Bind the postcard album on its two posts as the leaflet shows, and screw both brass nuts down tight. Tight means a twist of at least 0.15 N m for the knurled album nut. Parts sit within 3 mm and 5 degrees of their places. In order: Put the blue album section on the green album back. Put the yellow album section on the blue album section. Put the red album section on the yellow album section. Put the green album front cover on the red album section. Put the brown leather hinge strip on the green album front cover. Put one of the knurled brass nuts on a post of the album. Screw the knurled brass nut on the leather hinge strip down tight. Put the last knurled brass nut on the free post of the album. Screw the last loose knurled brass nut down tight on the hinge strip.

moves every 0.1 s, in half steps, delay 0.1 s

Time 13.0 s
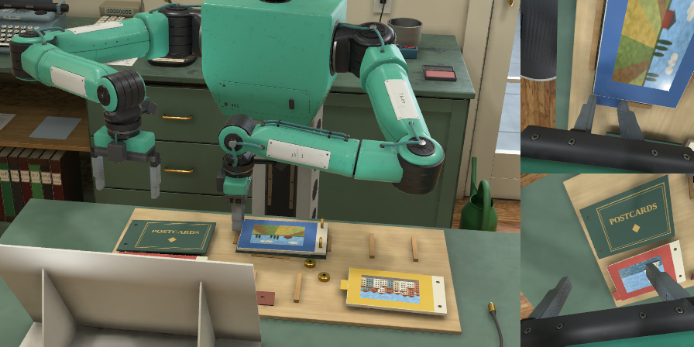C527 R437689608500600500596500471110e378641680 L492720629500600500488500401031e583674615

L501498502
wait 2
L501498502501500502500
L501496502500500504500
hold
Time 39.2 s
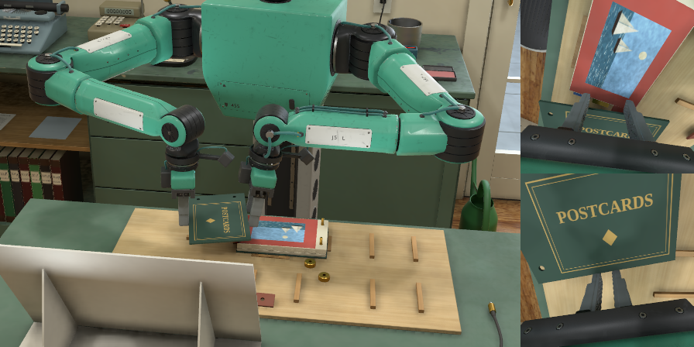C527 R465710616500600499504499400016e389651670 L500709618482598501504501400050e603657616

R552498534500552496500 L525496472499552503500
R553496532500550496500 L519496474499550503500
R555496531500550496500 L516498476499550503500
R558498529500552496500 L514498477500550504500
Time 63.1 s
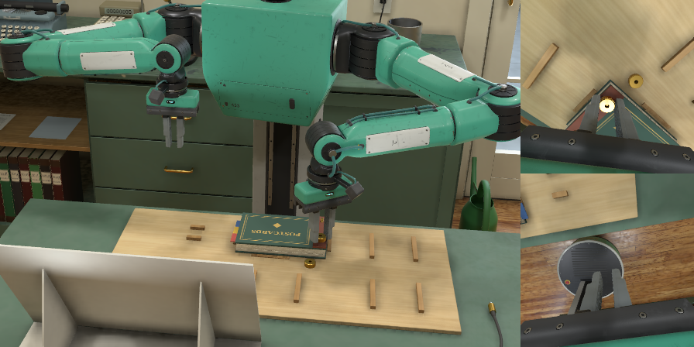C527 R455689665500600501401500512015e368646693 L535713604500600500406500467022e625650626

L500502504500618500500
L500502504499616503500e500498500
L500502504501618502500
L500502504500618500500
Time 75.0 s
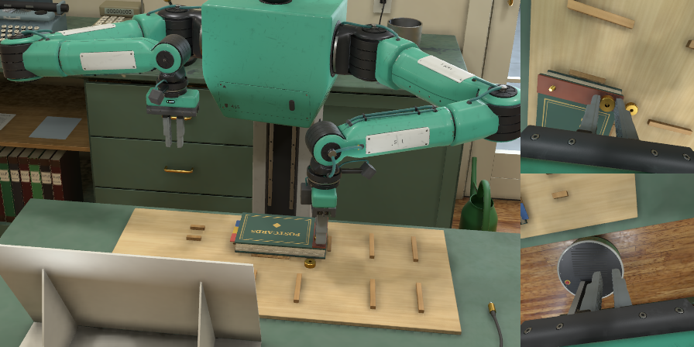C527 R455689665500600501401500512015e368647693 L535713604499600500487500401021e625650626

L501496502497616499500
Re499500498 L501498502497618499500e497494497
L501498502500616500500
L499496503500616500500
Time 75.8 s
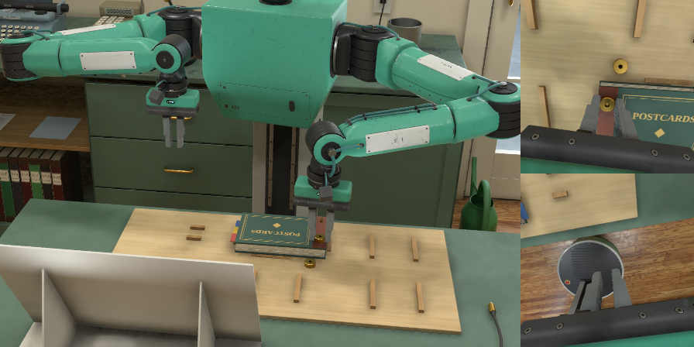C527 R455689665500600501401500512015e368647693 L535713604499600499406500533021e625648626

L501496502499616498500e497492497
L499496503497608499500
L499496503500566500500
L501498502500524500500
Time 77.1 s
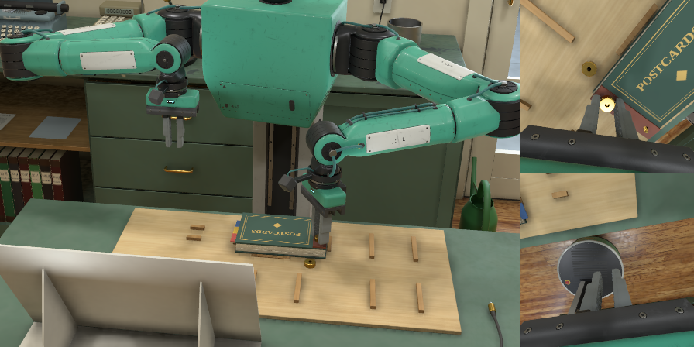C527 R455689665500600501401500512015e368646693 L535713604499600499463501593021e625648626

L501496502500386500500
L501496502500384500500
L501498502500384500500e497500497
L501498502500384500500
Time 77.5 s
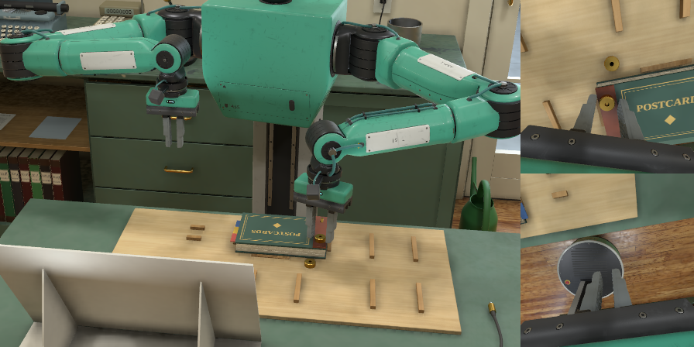C527 R455689665500600501401500512015e368646693 L535713604499600499407500537031e625648626

L499498503501384502500
L499498503501384502500
L501498502500384500500e497500497
L501498502500384500500
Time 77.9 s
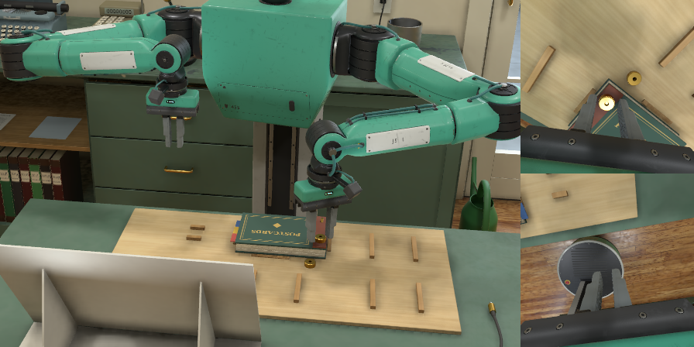C527 R455689665500600501401500512015e368647693 L535713604499600499413499452031e625649626

L499498503500384500500
L499498503503384501500e495506498
L499498503501384502500
L501500502500384500500e497502499
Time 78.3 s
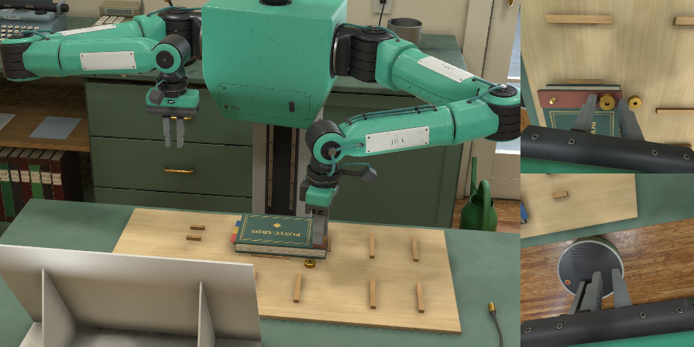C527 R455689665500600501401500512015e368646693 L534712604499600499483499402031e625650626

L501500502500384500500
L500498500500384500500
L501498502501386502500e497504499
L499498503501384502500
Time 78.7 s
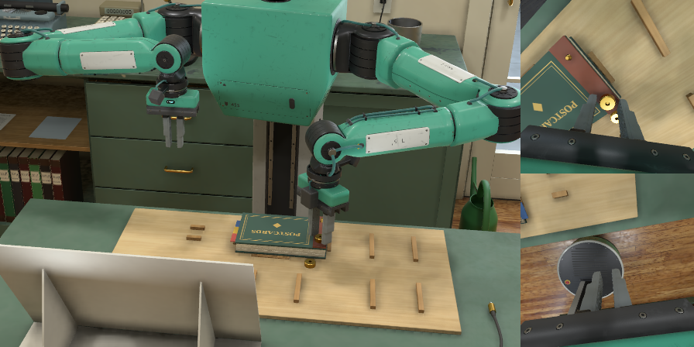C527 R455689665500600501401500512015e368646693 L535713604499600499565500424031e625651626

L499498503500384500500
L501498502500386500500e497502499
L501498502501384502500
L501498502501382502500e497502499
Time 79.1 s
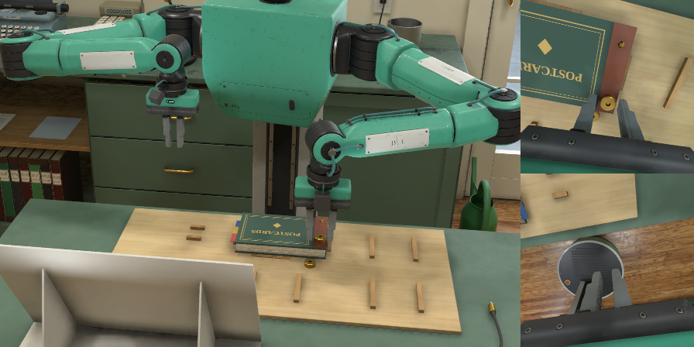C527 R455689665500600501401500512015e368646693 L534713604499600499600501502031e625651626

L501500502501384502500
L499498503500386500500
L499498503500384500500e499502498
L499498503501392502469
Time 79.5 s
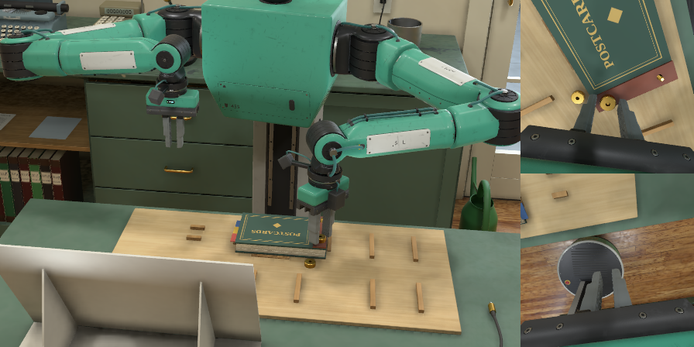C527 R455689665500600501401500512015e368646693 L535713604499600499561501579031e626653626

L501496502500432500500
L501498502500478500500
hold
L498498501500508500500
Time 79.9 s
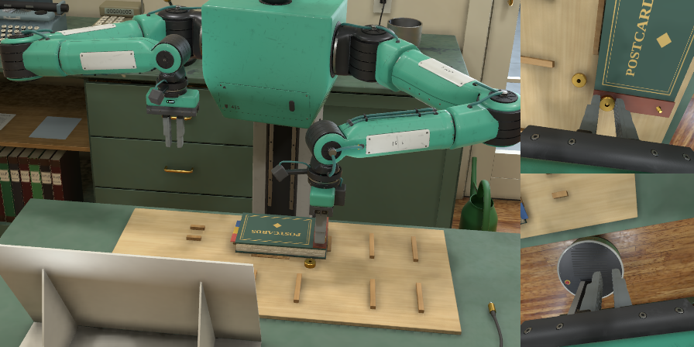C527 R455689665500600501401500512015e368647693 L535713604499600499513501599021e626653626

L499498503500550500500
L501498502498594501500e500494500
L501498502498612501500
L501498502497616499500
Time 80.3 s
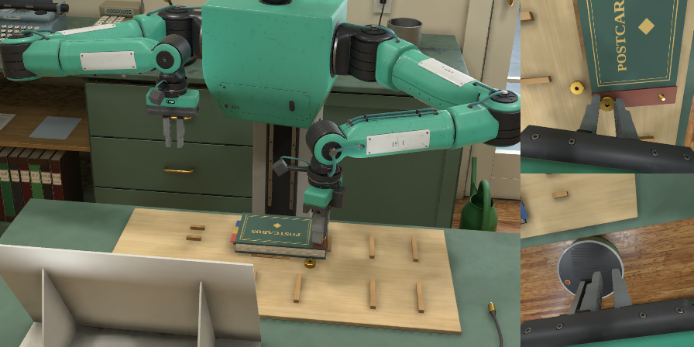C527 R455689665500600501401500512015e368646693 L534713604499600499548501588021e626652626

L501498502499616498500e494494496
L498498501500616500500
L498498501500616500500
L499498503499616498500e494496496
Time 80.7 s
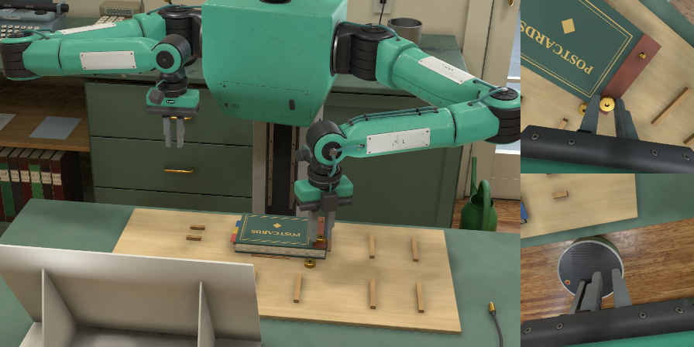C527 R455689665500600501401500512015e368646693 L535713604499600499598501518021e626651626

L501498502497616499500
L501498502498616501500
L499498503499616498500e498492496
L499498503499618498500
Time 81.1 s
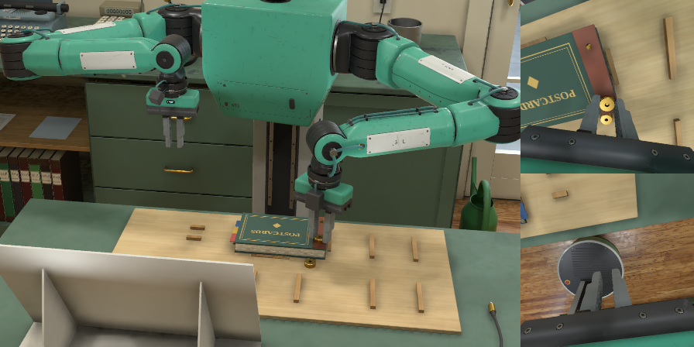C527 R455689665500600501401500512015e368646693 L535713604498600499576501435021e626651626

L499498503499616498500
L499498503500616500500
L499498503500618500500e499492498
L500498504498616501500
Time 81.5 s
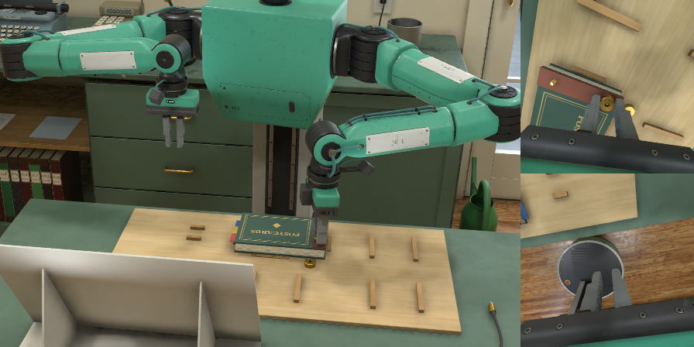C527 R455689665500600501401500512015e368647693 L535713604499600500497500400021e625650626

L499498503498616501500
L499498503497616499500
L499498503497616499500e497492497
L499498503500616500500
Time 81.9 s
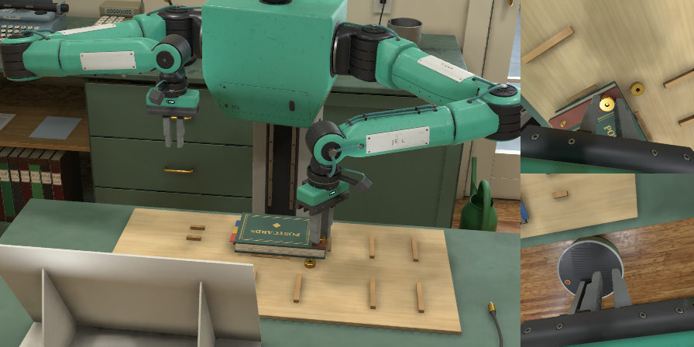C527 R455689665500600501401500512015e368647693 L535713604499600499421499439021e625650626

L501498502500616500500
L501498502500616500500
L501498502499616498500e499494498
L501498502497616499500
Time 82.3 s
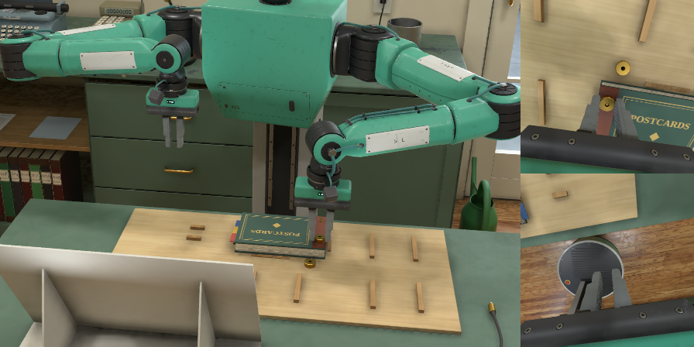C527 R455689665500600501401500512015e368647693 L534713604499600499403499523021e625649626

L501498502497616499500
L501498502499608498500e497496497
L501498502499568498500
hold
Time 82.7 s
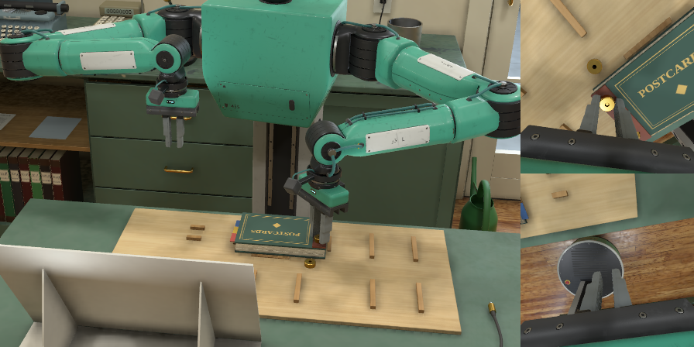C527 R455689665500600501401500512015e368646693 L534713604499600499454500589021e625648626

hold
L501498502500500500500
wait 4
L501498502500454500515
L501498502500408500510
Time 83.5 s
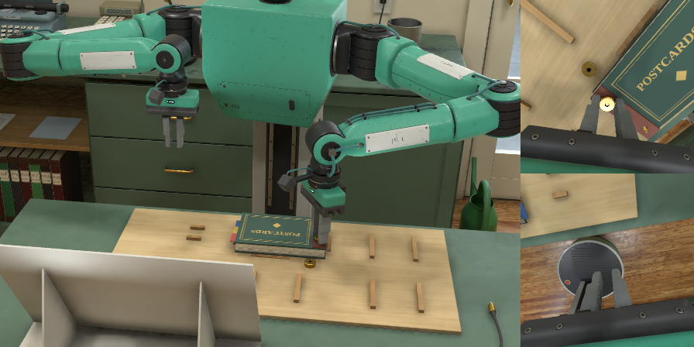C527 R455689665500600501401500512015e368646693 L534713604499600499463500593021e625647626

L501498502500392500500e499498498
L501498502500392500500
L499498503500392500500
L499498503500392500500
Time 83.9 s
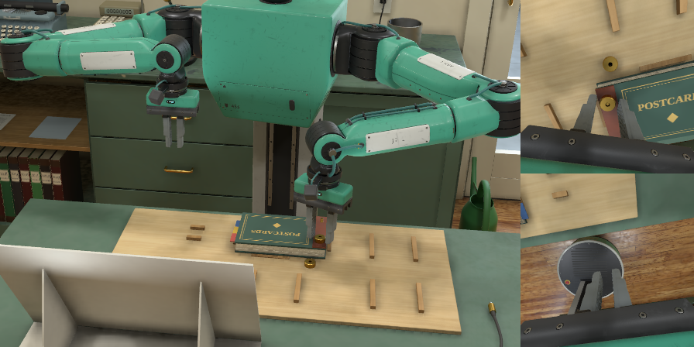C527 R455689665500600501401500512015e368646693 L535713604499600499410500543031e625648626

L501498502500392500500e499500498
L501500502500392500500
L499498503500392500500
L499496503500392500500
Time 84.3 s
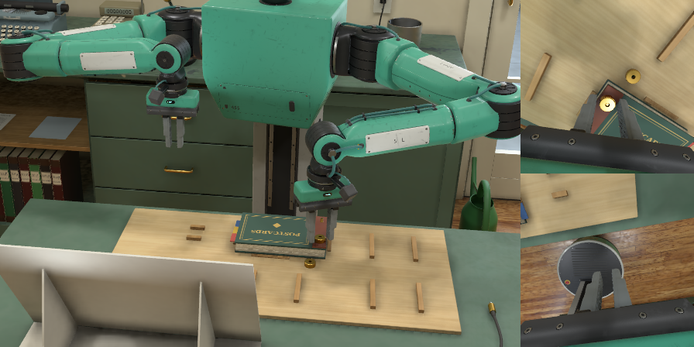C527 R455689665500600501401500512015e368647693 L535713604500600499407499462031e625649626

L501498502500392500500e495502498
L501500502500392500500
L499500503501392502500
L499500503501394502500e497504499
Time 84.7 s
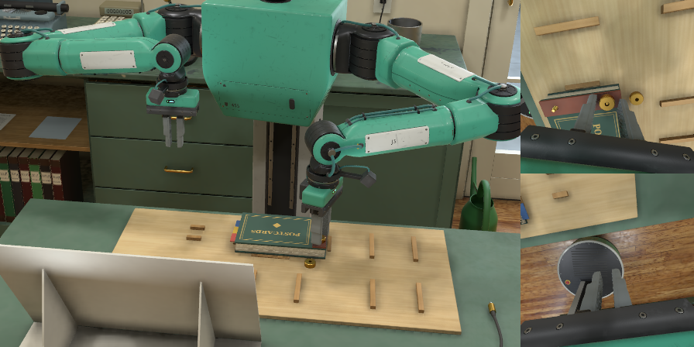C527 R455689665500600501401500512015e368646693 L535713604500600499466499406031e625649626

L501498502500392500500
L501496502500390500500
L501498502500392500500e495502498
Re499508498 L501498502500392500500
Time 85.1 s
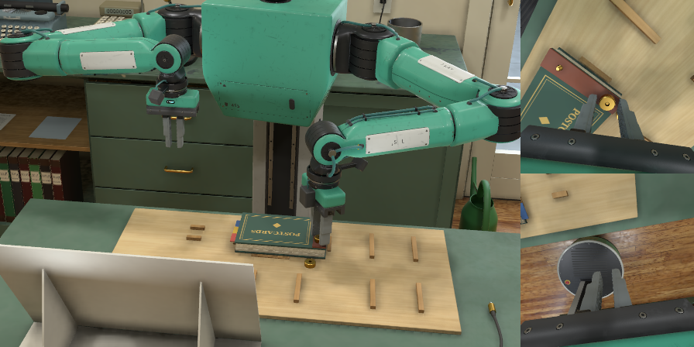C527 R455689665500600501401500512015e368646693 L534713604499600499546500411031e625651626

L498498501501392502500e495502498
L499498503501400502469
L501496502500438500500
hold
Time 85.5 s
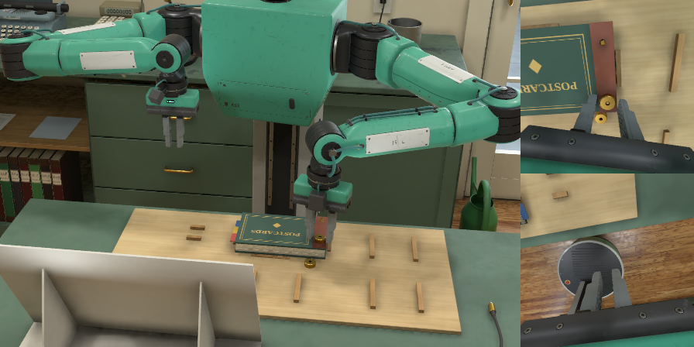C527 R455689665500600501401500512015e368646693 L534713604499600499596501471025e625651626

L501500502500498500500
L501500502500506500500
L501500502500538500500
L501500502500574500500
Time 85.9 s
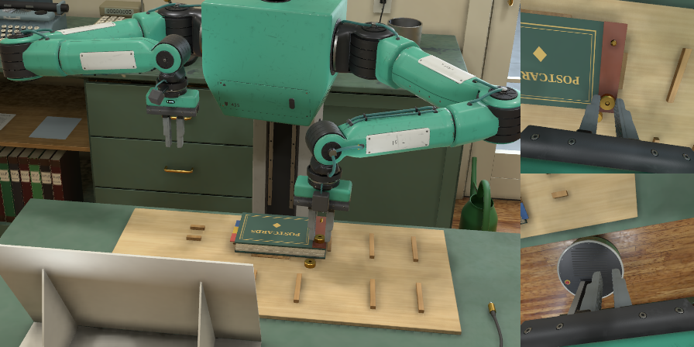C527 R455689665500600501401500512015e368646693 L534713604499600499598501479022e625651626

L501500502500588500500e497494497
L501500502499588498500
L501500502497588499500
L501500502498590501500
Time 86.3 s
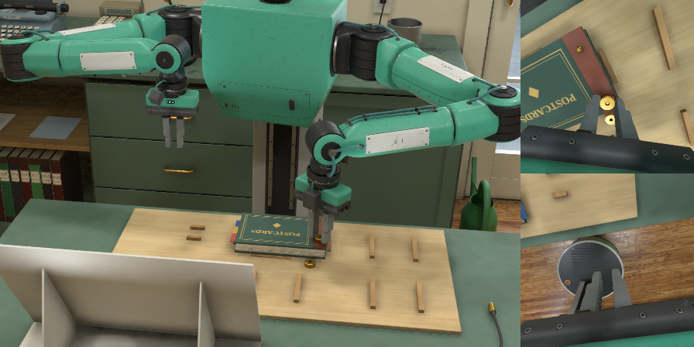C527 R455689665500600501401500512015e368647693 L534713604499600500568500426022e625650626

L501500502500590500500
L501500502499592498500e494496496
L503500501499590498500
L502500499499590498500
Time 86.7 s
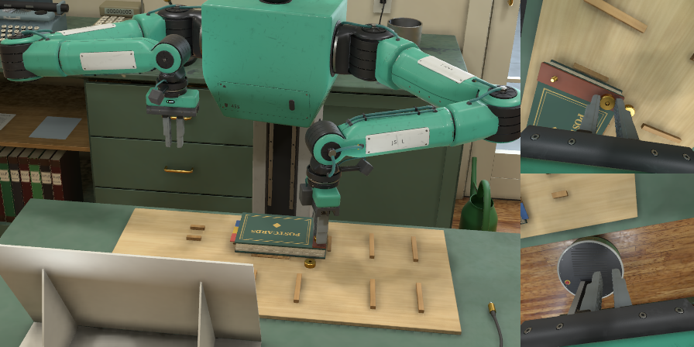C527 R455689665500600501401500512015e368647693 L534713605499600500505500400022e625650626

L502500499497590499500e499492498
L501500502498590501500
L501500502500590500500
L500500500498590501500
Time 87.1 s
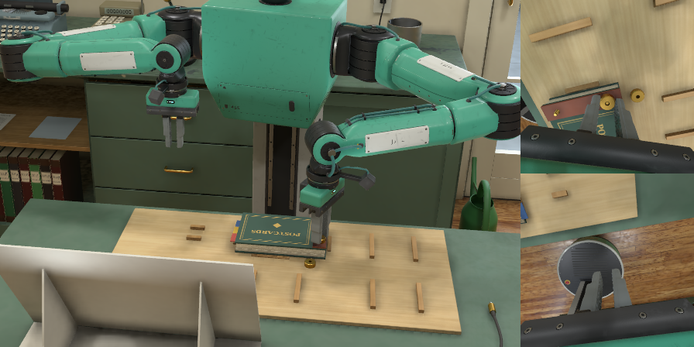C527 R455689665500600501401500512015e368647693 L534713605499600499441499420021e625649626

L500500500498590501500e495496498
L500500500497586499500
L500500500498566501500
L501498502500500500500
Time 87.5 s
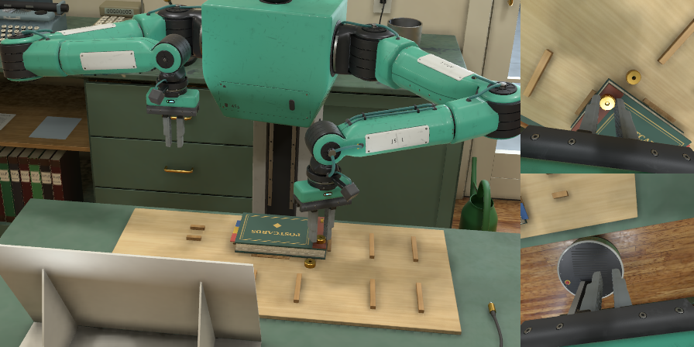C527 R455689665500600501401500512015e368647693 L534713604500600499403499475022e625648626

hold
hold
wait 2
L499498503500502500500
L499498503500514500500
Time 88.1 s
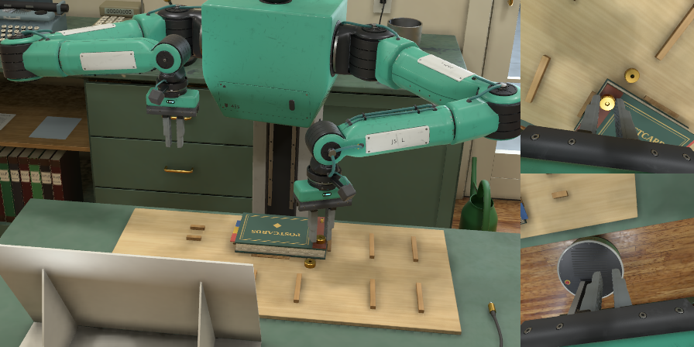C527 R455689665500600501401500512015e368647693 L535713604499600499403499475021e625649626

L499498503500530500500
L501498502500536500500
L501498502500534500500
L499498503500522500500
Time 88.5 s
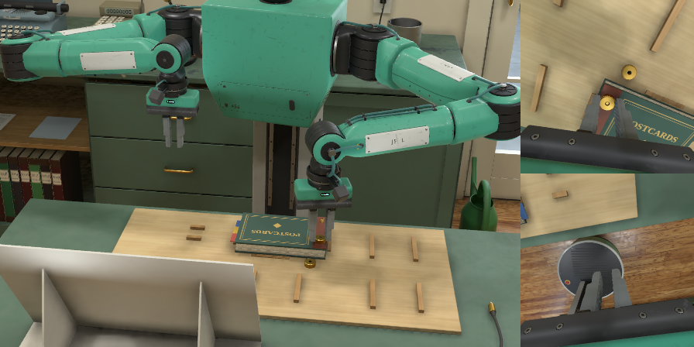C527 R455689665500600501401500512015e368647693 L535713604500600499400499493021e625649626

R501498502
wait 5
L499500503
hold
hold
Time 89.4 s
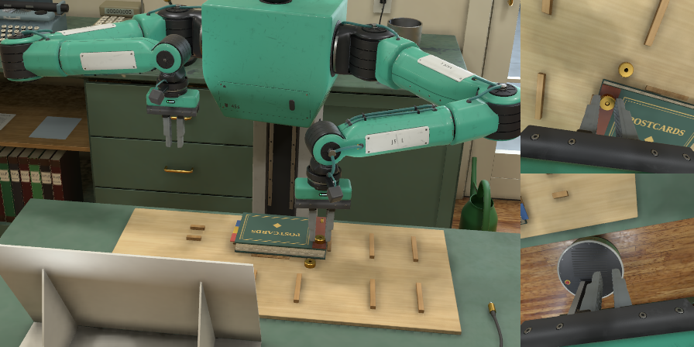C527 R456689665500600501401500512015e368647693 L534713604500600499400500502021e625649626

L499500503500512500500e497492497
L499500503500522500500
L499500503500516500500
hold
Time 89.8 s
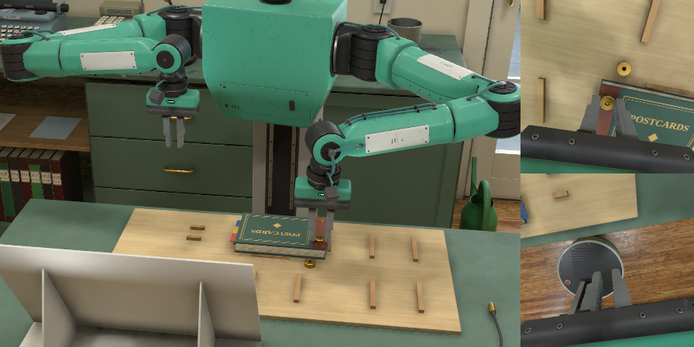C527 R456689665500600501401500512015e368647693 L534713604500600499401500511021e625648626

hold
L499500503498502501515
hold
hold
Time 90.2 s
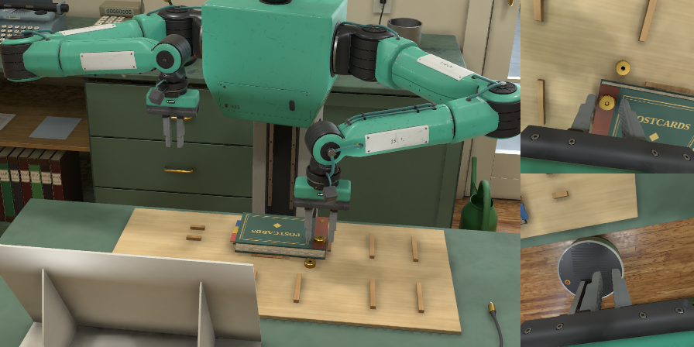C527 R455689665500600501401500512015e368647693 L534713604499600499401500512036e625648626

hold
L501494502
L501480502500496500500
L500466500500488500500
L497470497500460500500
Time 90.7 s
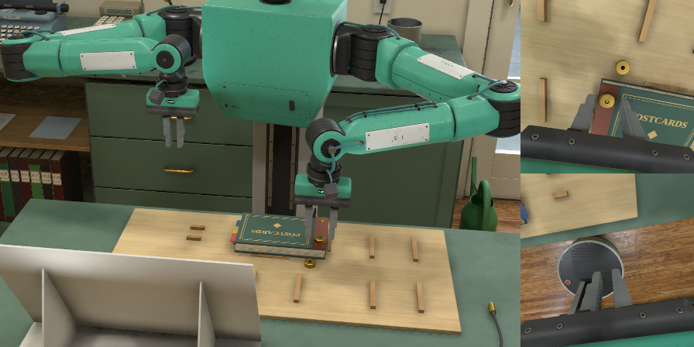C527 R455689665500600501401500512015e368647693 L534711604499600499400499510036e625647626

L494482492500430500500
L493492490502414499500
L493498490502408499500e488498492
L495502489500406500500e491498493
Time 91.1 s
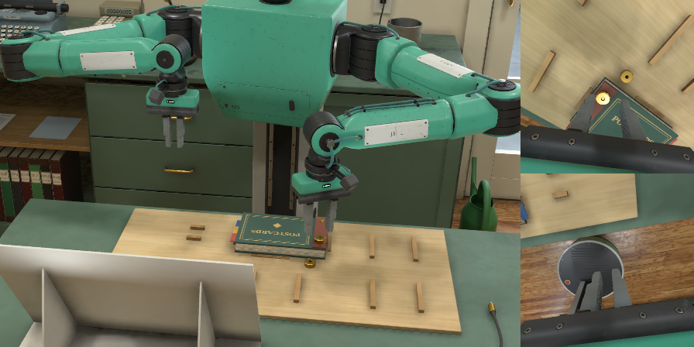C527 R455689665500600501401500512015e368647693 L533707602500600499410500457036e624647625

L494500487498406501500e489500494
L493500488500404500500e488504492
L493502490500406500500e489504494
L493502490500406500500e491502493
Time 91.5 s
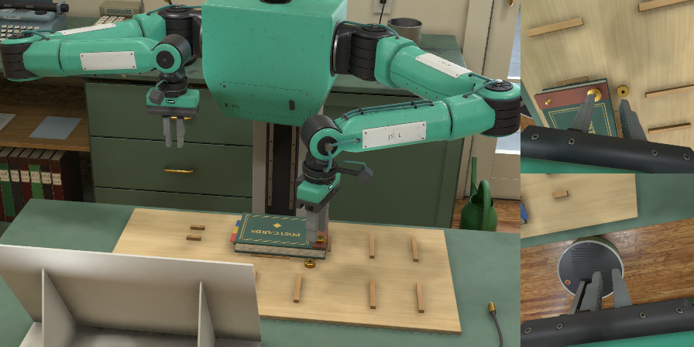C527 R455689665500600501401500512015e368647693 L532708599500600500461500408036e622646624

L495500489501404502500e491502495
L493500490500404500500
L493502490500408500500
L493502490500416500500
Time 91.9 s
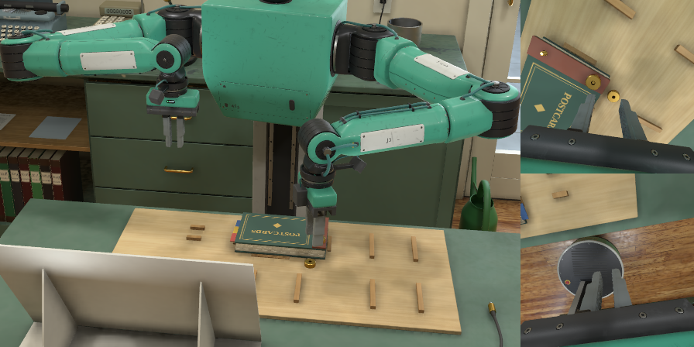C527 R456689665500600501401500512015e368647693 L530709596500600500532500405036e620647623

L496500491500426500500
L498500494498440501500e494496496
L498500496498452501500
L498498496500458500500
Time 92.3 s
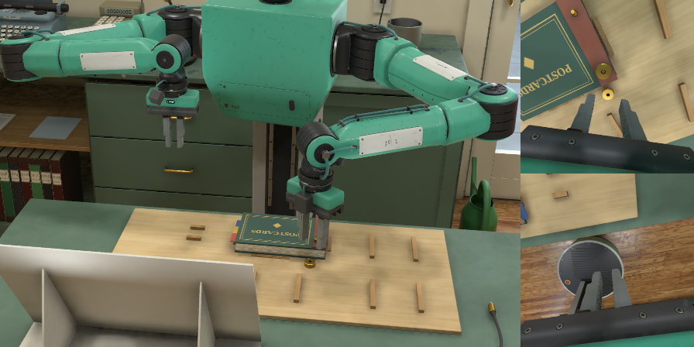C527 R455689665500600501401500512015e368647693 L530709594499600499575500434036e619648622

L498498494500460500500
L497500497500464500500
L497500499500470500500
L500498500500484500500
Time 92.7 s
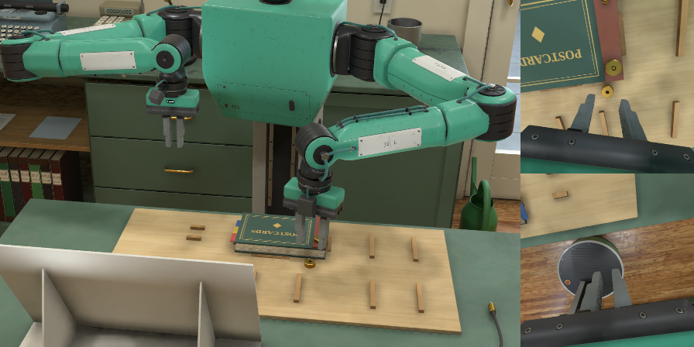C527 R455689665500600501401500512015e368647693 L529709593499600500591500459036e618648622

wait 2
L499498503500500500500
hold
L501500502
L501506502
L501516502
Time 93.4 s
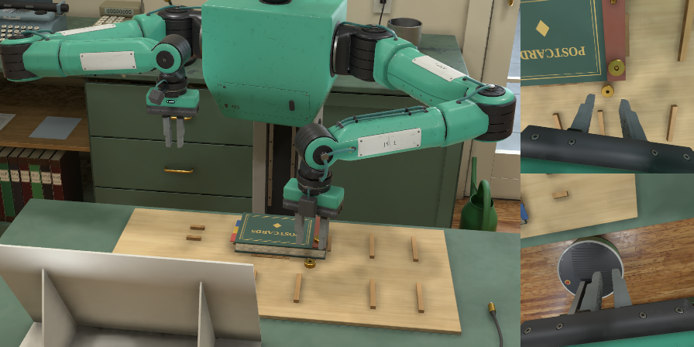C527 R455689665500600501401500512015e368647693 L529709593499600500593501463036e618648622

L499528503
L500536504
L502534504
L501528502
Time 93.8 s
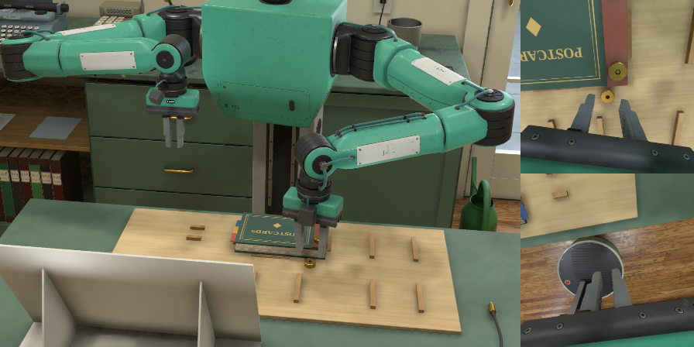C527 R455689665500600501401500512015e368647693 L529715593499600500593500463036e617651622

L501520502e495506498
L499514503e495502498
L499506503
hold
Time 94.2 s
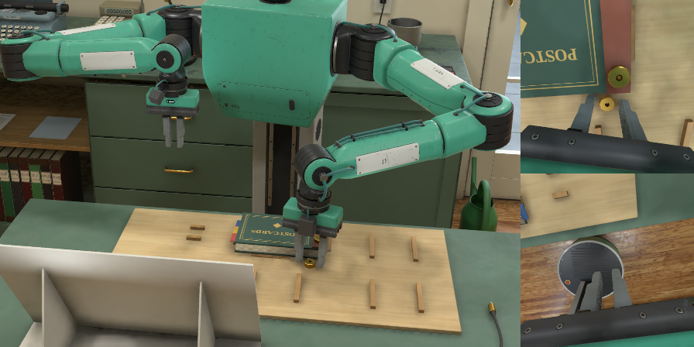C527 R455689665500600501401500512015e368647693 L529721593499600500593501463036e617653622

hold
L501498502500500500464
hold
hold
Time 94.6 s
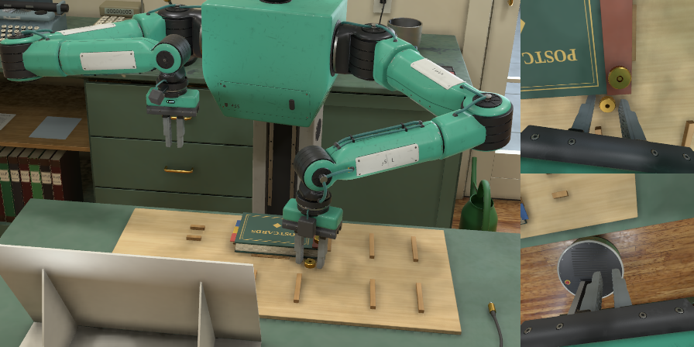C527 R455689665500600501401500512015e368647693 L529721593499600500593501463024e617653622

hold
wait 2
L499482503
L501464506500494500500
L504448520500472500500
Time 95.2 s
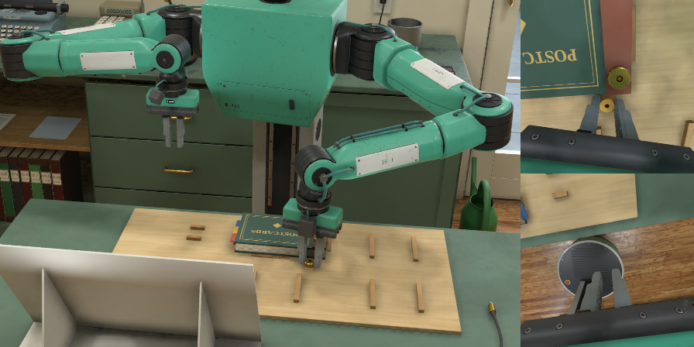C527 R455689665500600501401500512015e368647693 L529720593499600500593501463021e617652622

L508442534500450500500
L512458547500430500500e522480510
L516478556500414500500
L518492562500408500500
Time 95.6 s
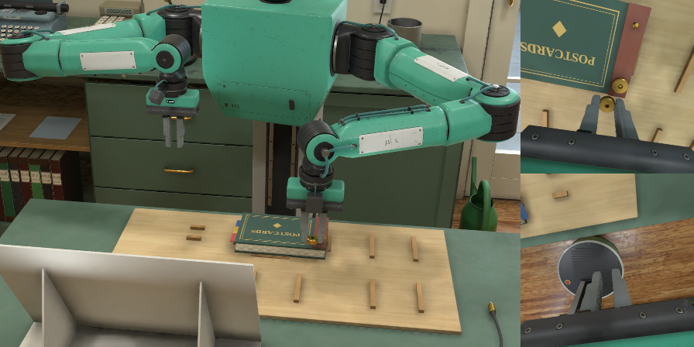C527 R455689665500600501401500512015e368647693 L530710600499600499600501497021e621648623

L515498561500410500500
L515500561500410500500
L515500559503410501500e521500513
L512500554503420501500
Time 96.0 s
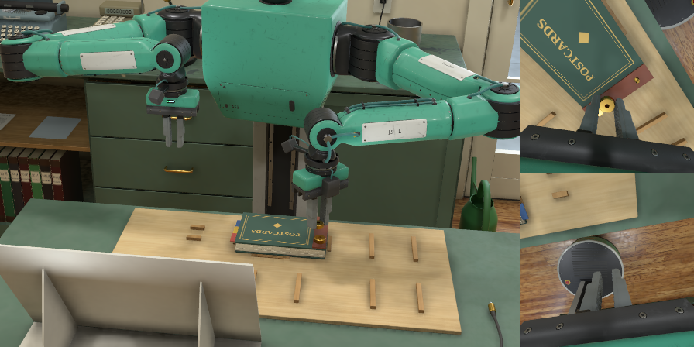C527 R455689665500600501401500512015e368647693 L534709613499600499578501562021e626649627

L512500547500432500500
L508498534500450500500
L505498522500468500500
L503500512500484500500
